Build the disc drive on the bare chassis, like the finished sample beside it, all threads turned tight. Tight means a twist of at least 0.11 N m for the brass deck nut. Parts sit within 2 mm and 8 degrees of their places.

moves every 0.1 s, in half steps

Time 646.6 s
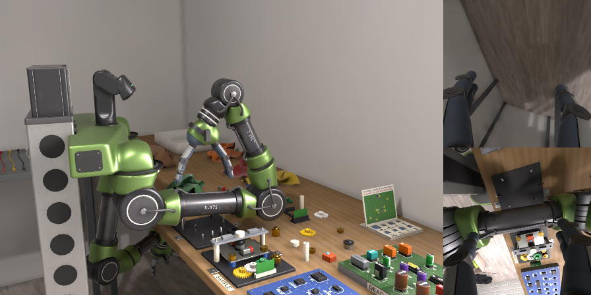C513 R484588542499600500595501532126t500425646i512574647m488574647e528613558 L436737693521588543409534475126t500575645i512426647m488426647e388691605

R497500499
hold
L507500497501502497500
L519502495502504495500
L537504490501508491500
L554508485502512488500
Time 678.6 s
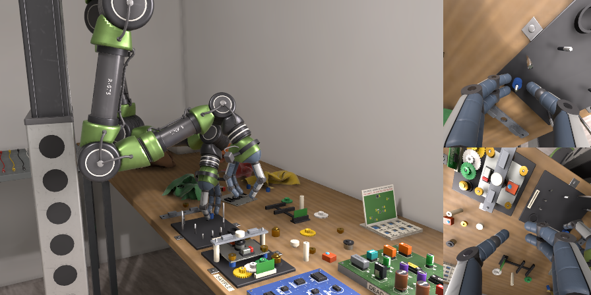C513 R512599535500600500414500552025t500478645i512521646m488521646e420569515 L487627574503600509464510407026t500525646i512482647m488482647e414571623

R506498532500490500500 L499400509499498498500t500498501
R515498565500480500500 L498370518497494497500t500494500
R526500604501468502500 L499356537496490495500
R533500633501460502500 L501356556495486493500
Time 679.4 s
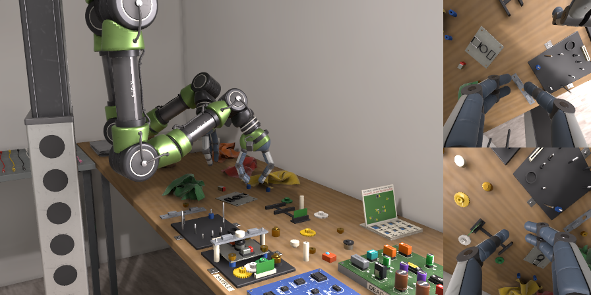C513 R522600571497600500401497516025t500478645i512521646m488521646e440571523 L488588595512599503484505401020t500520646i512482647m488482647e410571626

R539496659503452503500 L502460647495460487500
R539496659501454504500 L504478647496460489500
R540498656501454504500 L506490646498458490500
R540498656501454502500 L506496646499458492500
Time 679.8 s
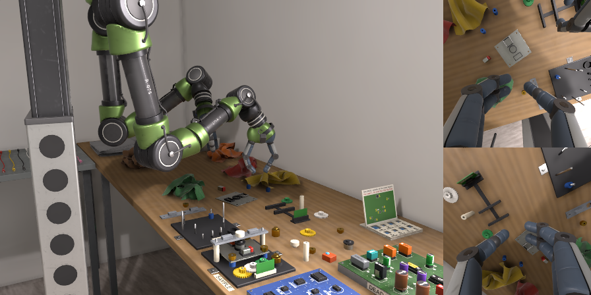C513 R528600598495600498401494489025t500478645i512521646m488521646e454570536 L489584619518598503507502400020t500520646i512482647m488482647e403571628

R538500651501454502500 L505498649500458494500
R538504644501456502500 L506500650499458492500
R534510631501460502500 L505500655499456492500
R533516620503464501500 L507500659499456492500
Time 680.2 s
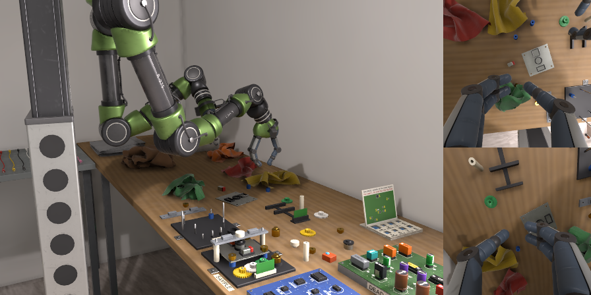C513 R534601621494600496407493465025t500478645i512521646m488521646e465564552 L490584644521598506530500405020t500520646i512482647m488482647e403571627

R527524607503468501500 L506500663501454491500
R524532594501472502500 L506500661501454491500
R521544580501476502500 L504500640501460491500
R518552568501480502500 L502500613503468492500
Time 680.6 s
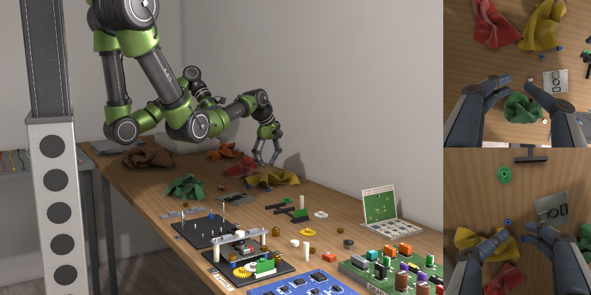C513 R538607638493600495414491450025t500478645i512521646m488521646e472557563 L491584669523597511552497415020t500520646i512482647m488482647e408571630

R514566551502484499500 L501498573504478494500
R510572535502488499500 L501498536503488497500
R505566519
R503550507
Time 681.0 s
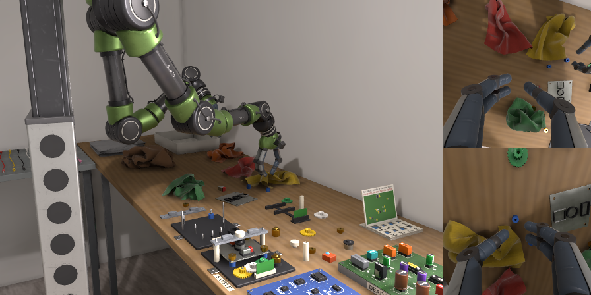C513 R539618644493600494417491445025t500478645i512521646m488521646e476552569 L491584676524596513558497419020t500520646i512482647m488482647e410571632

R501530502502498499500
R499516498
hold
hold
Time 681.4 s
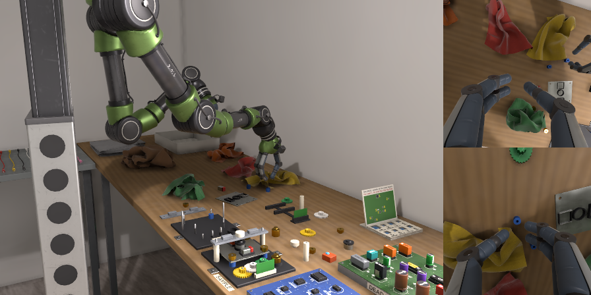C513 R540621644493600495417491444025t500478645i512521646m488521646e476551569 L491584676524596514558497419020t500520646i512482647m488482647e410571632

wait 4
L499498496
R496496495 L500498494
hold
hold
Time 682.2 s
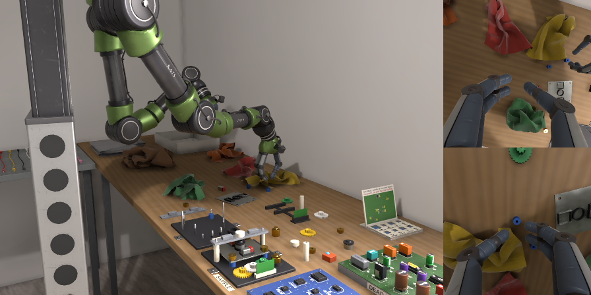C513 R539621644493600495417491444025t500478645i512521646m488521646e476552569 L491584675524596514558497419020t500520646i512482647m488482647e410571632

hold
hold
R500504496
R501508491
R500514489
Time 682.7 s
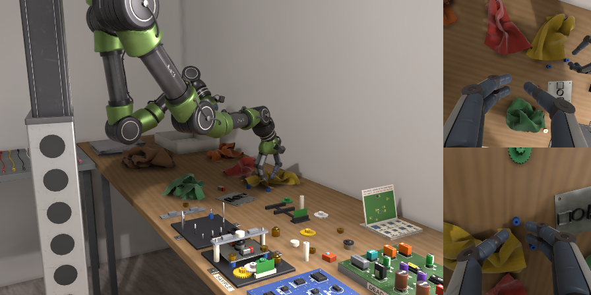C513 R539621643493600495417491444025t500478645i512521646m488521646e476552569 L491584675524596514558497419020t500520646i512482647m488482647e410571632

R499520487
R500526489
R500530494
R500532496
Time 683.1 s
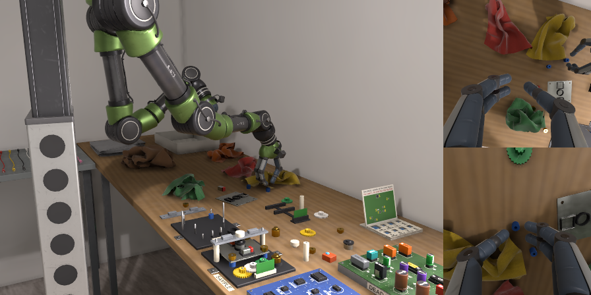C513 R540626642493600495417491444025t500478645i512521646m488521646e476552568 L491584675524596514558497419020t500520646i512482647m488482647e410571632

R499530498
R499526496
R499518498t500504500i500496500m500496500
hold
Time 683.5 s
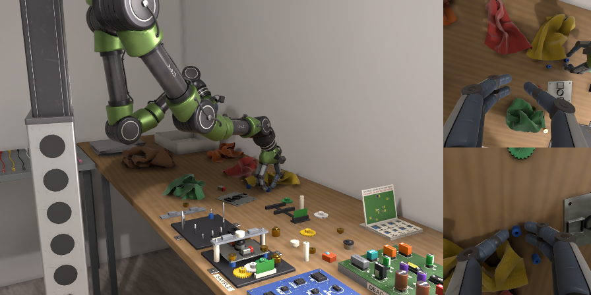C513 R540630642493600495417491444024t500479645i512520646m488520646e477551569 L491584675524596514558497419020t500520646i512482647m488482647e410571632

Rt500505500i500496500m500496500
Rt500505500i500496500m500496500
Rt500505500i500496500m500496500
Rt500505500i500496500m500496500
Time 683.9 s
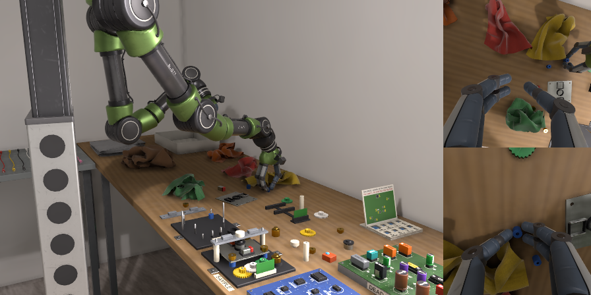C513 R540631642493600495417491444013t500485645i512515646m488515646e477551569 L491584675524596514558497419020t500520646i512482647m488482647e410571632

Rt500505500i500495500m500495500
Rt500505500i500495500m500495500
Rt500499500i500495500m500498500
Rt500502499i500499499
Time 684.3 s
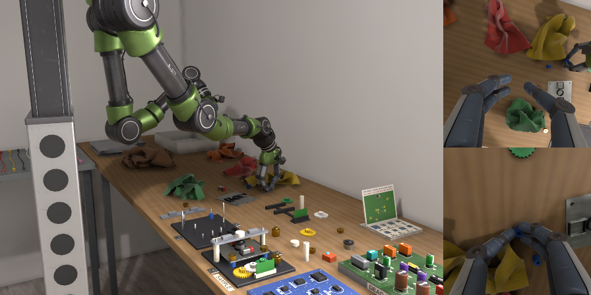C513 R540631642493600495417491444006t500488646i512511647m488512647e477551569 L491584675524596514558497419020t500520646i512482647m488482647e410571632

Rt500504498i500498499m500498499
Ri500500499
Rt500505498i500498499m500497498
Ri500497499m500497499
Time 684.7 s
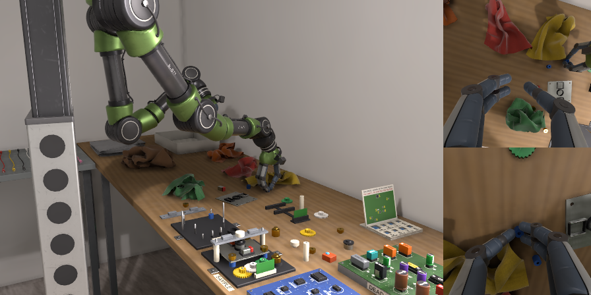C513 R540631642493600495417491444006t500489645i512512647m488512647e477551569 L491584675524596514558497419020t500520646i512482647m488482647e410571632

Rt500504499
hold
hold
R499480496
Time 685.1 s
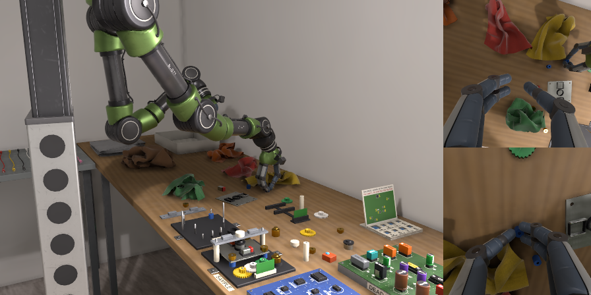C513 R540631642493600495417491444006t500489645i512512647m488512647e477551569 L491584675524596514558497419020t500520646i512482647m488482647e410571632

R496460495
R492442490
R484436482
R471442471
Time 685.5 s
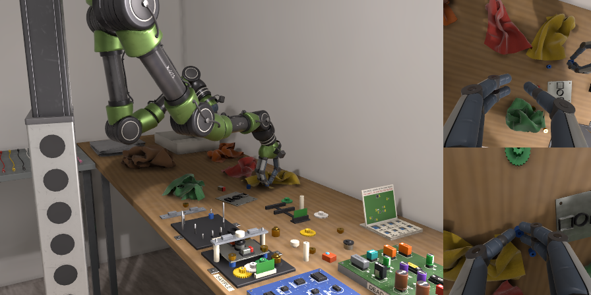C513 R539623641493600495417492444006t500489645i512512647m488512647e475554567 L491584675524596514558497419020t500520646i512482647m488482647e410571632

R460456458
R449468447501498502500
R443476438
R436484431500498500500
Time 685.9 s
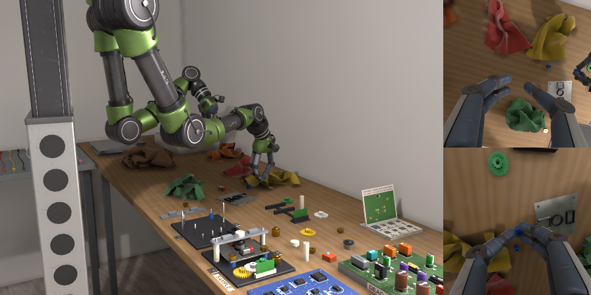C513 R532617634493600495418492444006t500489645i512512647m488512647e468561558 L491584675524596513558497419020t500520646i512482647m488482647e410571632

R429488423500498500500
R420492418
R415494411500496500500
R409496405
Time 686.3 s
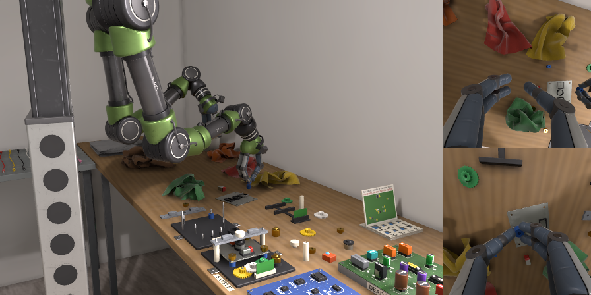C513 R520615620494600496418492443006t500489645i512512647m488512647e457568544 L491584675524596513558497419020t500520646i512482647m488482647e410571632

R404498398498496501500
R397498392498496501500
R396498389
R396498389501496502500
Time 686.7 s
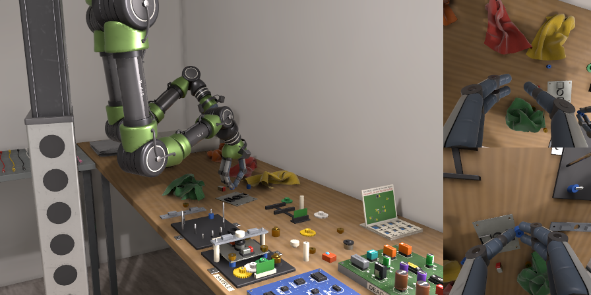C513 R504615603494600495420492441005t500489645i512512647m488512647e443571526 L491584675524596514558497419020t500520646i512482647m488482647e410571632

R396500389501496502500
R397500392
R398500394500496500500
R401500395
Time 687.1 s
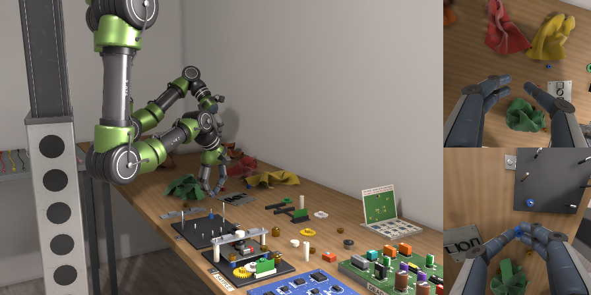C513 R487615585494600496421493439005t500489645i512512647m488512647e429569505 L491584675524596514558497419020t500520646i512482647m488482647e410571632

R401502397498496501500 L497498499
R408506403
R416510413
R442516439500498500500
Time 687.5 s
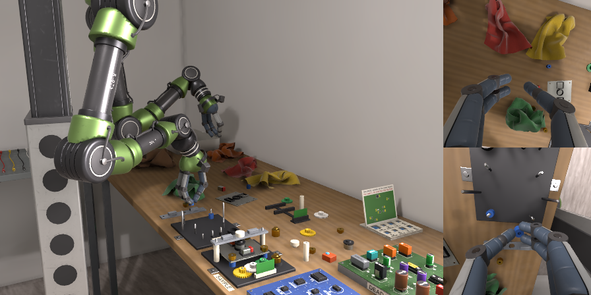C513 R472616569494600495422492438005t500489645i512512647m488512647e420561485 L491584675524596514558497419020t500520646i512482647m488482647e410571632

R467522466
R489520487
hold
hold
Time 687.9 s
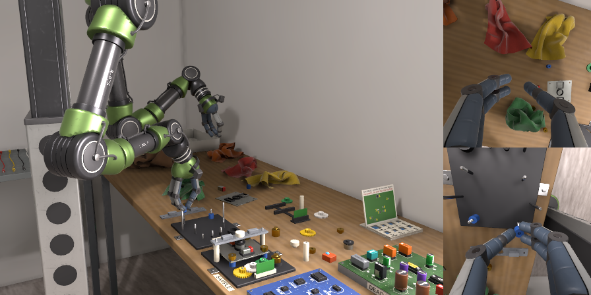C513 R468619564494600495422493437005t500489645i512512647m488512647e419558479 L491584675524596514558497419020t500520646i512482647m488482647e410571632

R497502499
hold
hold
hold
Rt500503499m500496498
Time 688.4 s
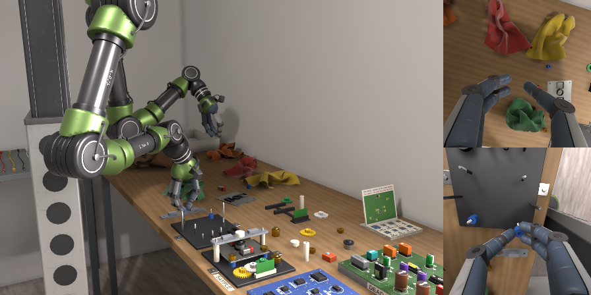C513 R468620564494600495422492437006t500489645i512512647m488512647e419558479 L491584675524596514558497419020t500520646i512482647m488482647e410571632

hold
hold
R499500503
hold
